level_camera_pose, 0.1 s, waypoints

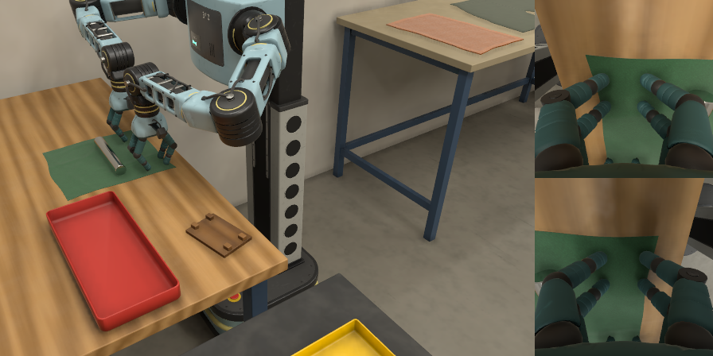R -388 670 1256, 0 100 0, 84 0 54, 34, tips 19 -26 131, 19 25 131, -19 25 131, -19 -26 131. L -294 670 1106, 0 100 0, -84 0 -54, 33, tips 19 25 131, 19 -24 131, -19 -24 131, -19 25 131. Base. Camera 685, 0 55 84, 100 0 0
R403667564500600500584500554034t500500500i500500500m500500500r500500500 L427668526500600500416500446033t500500500i500500500m500500500r500500500 B500500500

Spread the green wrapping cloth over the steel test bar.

R403668564500600500584500554024t500505500i500495500m500495500r500505500 L426668526500600500416500446025t500496500i500503501m500503501r500496500
